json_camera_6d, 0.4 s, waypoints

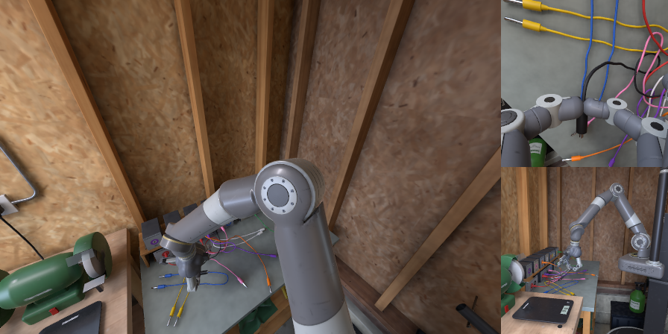R -211 429 677, 2 78 62, -7 -62 78, 0, tips 0 -13 158, 30 99 175, 0 8 161, -30 104 172. Base. Camera 846, 0 -87 -49
{"arm": {"position": [-0.211, 0.429, 0.677], "rotation": [-0.997, 0.055, -0.044, -0.069, -0.617, 0.784], "gripper": 0.000, "thumb": [0.000, -0.013, 0.158], "index": [0.030, 0.099, 0.175], "middle": [0.000, 0.008, 0.161], "ring": [-0.030, 0.104, 0.172]}, "base": [0.000, 0.000, 0.000]}

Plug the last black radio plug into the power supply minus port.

{"arm": {"position": [-0.261, 0.414, 0.698], "rotation": [-0.827, 0.288, -0.483, -0.556, -0.548, 0.625], "gripper": 0.000, "thumb": [0.000, -0.001, 0.151], "index": [0.030, 0.095, 0.176], "middle": [0.000, -0.012, 0.147], "ring": [-0.030, 0.097, 0.175]}, "base": [0.000, 0.000, 0.000]}
